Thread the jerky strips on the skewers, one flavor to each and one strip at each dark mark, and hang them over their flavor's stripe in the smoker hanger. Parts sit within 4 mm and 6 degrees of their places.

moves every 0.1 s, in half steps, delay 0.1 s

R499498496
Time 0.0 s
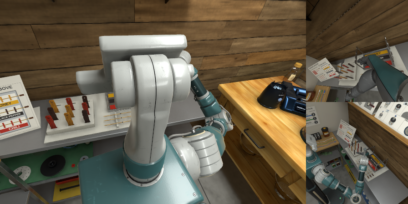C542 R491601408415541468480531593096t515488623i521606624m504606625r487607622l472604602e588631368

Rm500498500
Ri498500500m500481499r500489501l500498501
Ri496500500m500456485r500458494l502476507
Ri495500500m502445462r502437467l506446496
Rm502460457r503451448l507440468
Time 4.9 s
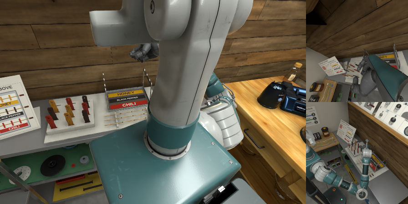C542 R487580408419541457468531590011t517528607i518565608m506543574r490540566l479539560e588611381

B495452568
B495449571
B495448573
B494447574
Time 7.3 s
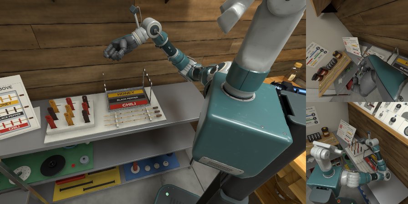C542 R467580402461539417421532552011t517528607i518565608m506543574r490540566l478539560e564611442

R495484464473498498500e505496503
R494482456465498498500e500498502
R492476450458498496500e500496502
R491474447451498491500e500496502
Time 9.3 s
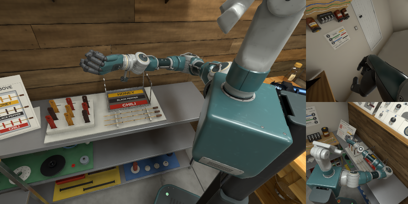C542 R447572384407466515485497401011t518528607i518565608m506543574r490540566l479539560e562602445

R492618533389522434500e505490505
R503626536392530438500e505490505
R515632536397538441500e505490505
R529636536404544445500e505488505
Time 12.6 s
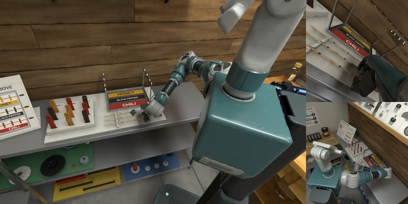C542 R506682416498600508471492595011t517528607i518565608m506543574r490540566l479539560e562602445

R501510498
hold
hold
hold
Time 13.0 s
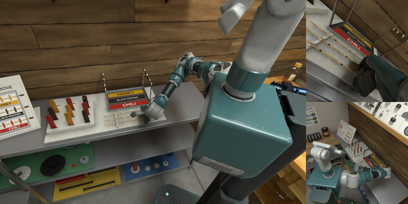C542 R506685416498600508471492595011t517528607i518565607m506543574r490540566l479539560e562603445

Rt500505500i500496501
R501500498
Ri501495500
R501502498t500502500i501494500
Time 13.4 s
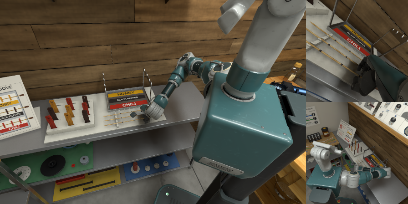C542 R505685416498600508471491595007t517531607i518563608m506543574r490540566l479539560e562603445

Ri501494500
Rt500502500i500495500
Rt500503500i500494500
Ri501494499
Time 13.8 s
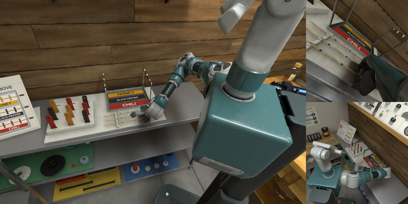C542 R506685416498600508471492595001t517534607i519557608m506543574r490540566l479539560e562603445

Rt500503499
Rt500499499i500499499
Rt500502498i500497498m500500499r500500498l500500499
Rm500500497r500500497l501500497
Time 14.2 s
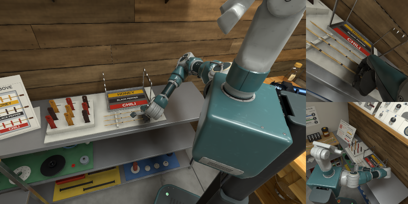C542 R506685416498600508471492595000t517536607i519553608m506543574r490540566l479539560e562603445

Rt501503498i501496498
Rm500500497r500500497l501501497
R501498498m500500497r500500497
R501496498t500503499m500500497l500500498
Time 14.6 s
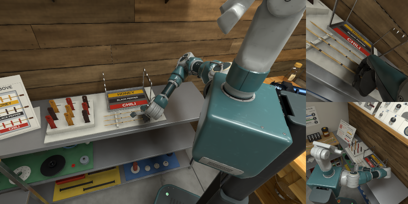C542 R506685416498600508471492595000t518536606i519552608m506543571r491540563l479539556e562603445

R501492498m500500497r500500497l500500498
R501486498m500500497
R501480498
R500474498m500501498r499501499l500501499
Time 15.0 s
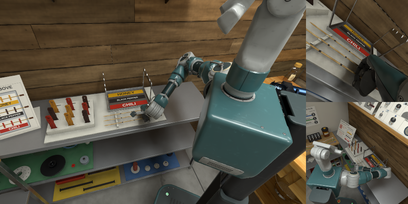C542 R506684416498600508471492595000t518537605i520552608m506544567r491540560l479540554e562602445

R500468498
R501462496
R501464498
R501472498
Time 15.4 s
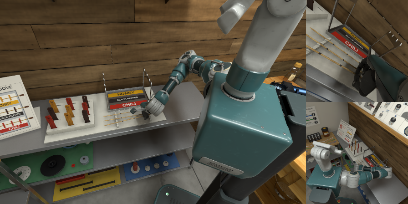C542 R506678416498600508471492595000t518537605i520551608m506544565r490541559l478541553e563600446

R501484498
hold
hold
hold
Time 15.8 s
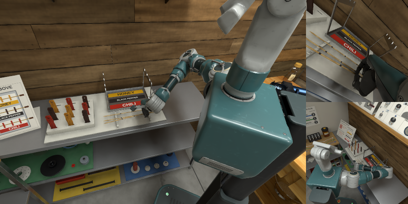C542 R506674416498600508471492595000t518537605i520551608m506545565r490541559l478541553e564599447

R502486500i500497498r500501499
R504468501499500502500e512478505
R509440504497500503500e528460514
R514416505493500506500
R514398507491500506500
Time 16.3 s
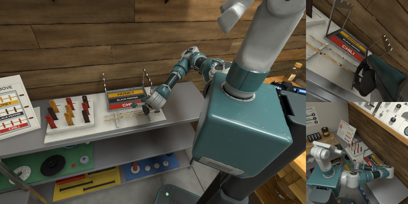C542 R506668417497600507471493595000t518537605i519551608m506544565r490542558l478541553e566595448

R514392509491500506500
R513394513491498506500
R511402518493498506500
R503420530495500503500
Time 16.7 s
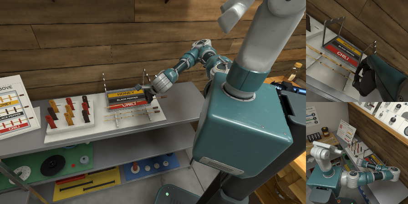C542 R509647419492600501471497596000t518537605i519551608m506544565r490542558l478541553e579584450

R496442544495500503500
R486468561
R481486573499500502500
R476498580
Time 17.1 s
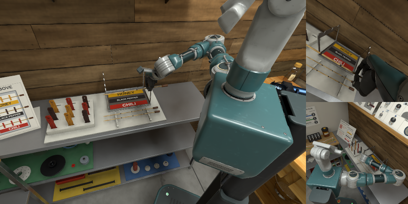C542 R508634428490599497471500596000t518537605i519551608m506544565r490542558l478541553e590578450

R475504584
R475508584
R476508578
R482506560
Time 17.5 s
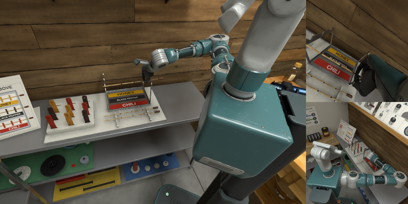C542 R503635446490599496471501596000t518537605i519551608m506544565r490542558l478541553e594577449

R489502538
R496500515
hold
hold
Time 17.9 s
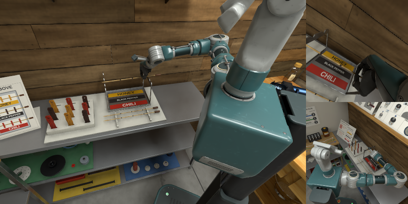C542 R500636455490599496471500596000t518537605i519551608m506544565r490542558l478541553e594577449

R501502498500500502500
R501508498
R501514498499498504500
R500520498499496506500
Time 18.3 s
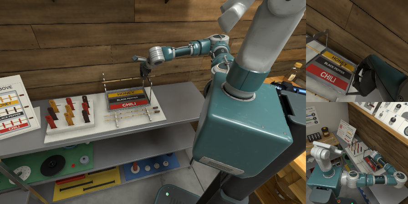C542 R500637455489599497471500596000t518537605i519551608m506544565r490542558l478541553e594577449

R502524500499496504500
R501524498499498504500
R500522498
R500520498
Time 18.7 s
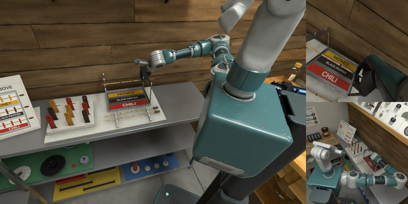C542 R500642455485599495469500595000t518537605i519551608m506544565r490542558l478541553e595577448

R500514498
R501510496
hold
hold
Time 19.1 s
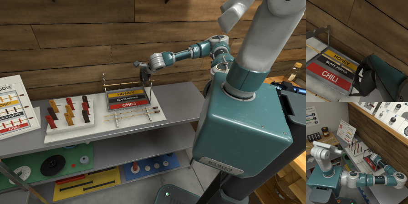C542 R500645455485599495469500595000t518537605i519551608m506544565r490542558l478541553e595578449

hold
R501498498t500501500i500498499
Rt499500500i500499500
Rt500499500i500501500
Rt500498500i500502500
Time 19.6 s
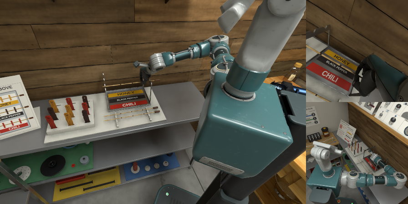C542 R500645455485599495469500595000t518537606i519551608m506544565r490542558l478541553e595578449

Rt501497500i500503500
Rt500497500i499504500
Rt500492502i499511500m500500502r500500503l500498502
Rt499493501i498511500r500500504l500499504
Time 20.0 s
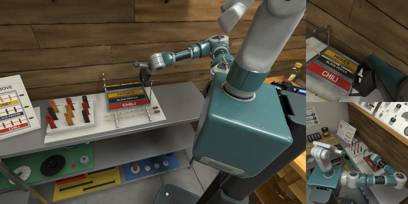C542 R500645455485599495469500595001t518534606i519555608m506544565r490542558l478541553e595578449

Rt500496500i499508500m500497505r500499503
Rm500499507r500500502l500500503
R501496498r500500502
R501494498m500501504r500500502l501500502
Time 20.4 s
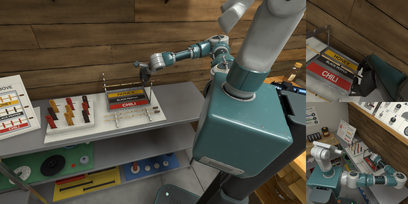C542 R500645455485599495469500595011t518528606i517565608m506542570r490541562l478540557e595578449

R501486496r500500502
R501480496r500500502
R505468497l500499501
R511456495r500499501
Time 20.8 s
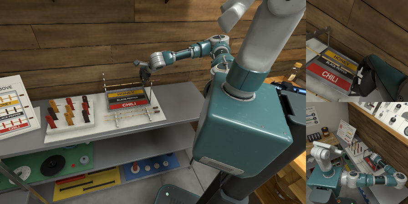C542 R500643455485599495469500595012t518528606i517566608m506543574r490541565l479540559e595578448

R517444496r500499501
R523436492
R525440492
R519454493
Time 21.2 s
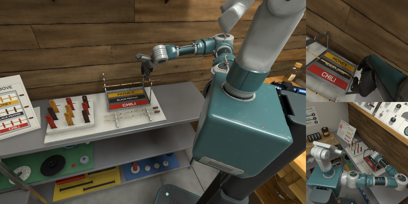C542 R503633455485599495469500595012t518528606i517566608m506543574r490540566l478539560e600575447

R512474497
R503490497
hold
hold
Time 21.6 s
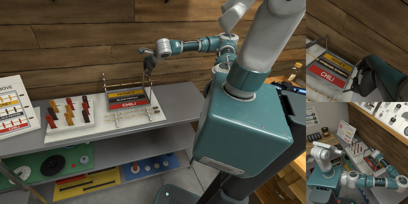C542 R505626455485599495469500595012t518528606i517566608m506543574r490540566l478539560e603574446

Rt503502501i500503501m500500501
Rt525515503i498519508m499501514r500499505l501500501
Rt542533495i500545509m497530546r498509535l500500514
Rt542548481i504566491m497582543r493552553l492523540
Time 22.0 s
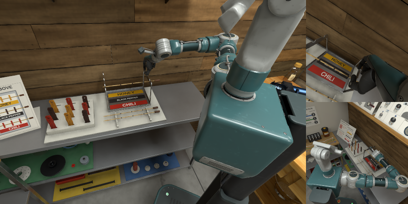C542 R505626454485599495469500595010t534536610i516578614m506543585r490539570l479538561e603574446

Rt521554470i507551484m499600512r492596529l482565536
Rt494546471i509529482m501573484r495587499l481577511
Rt487528482i507511491m501530483r499548482
Rt492510493i504502498r501513491l497520488
